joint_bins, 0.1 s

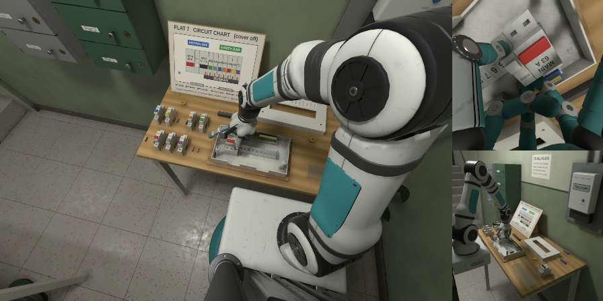R joints -32 16 128 9 32 24, 405 239 74, 1 11 -99, 100 0 1, 29, tips 0 -47 147, 111 -36 130, 6 8 147, -6 8 147, 20 7 93. Torso joints 685. Base. Camera 0 201 761, 43 10 -90, 23 -97 0

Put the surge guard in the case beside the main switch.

128 128 128 128 128 128 22 128 130 128 128 128 128 127 126 126 129 126 126 128 128 128 128 128 128 128
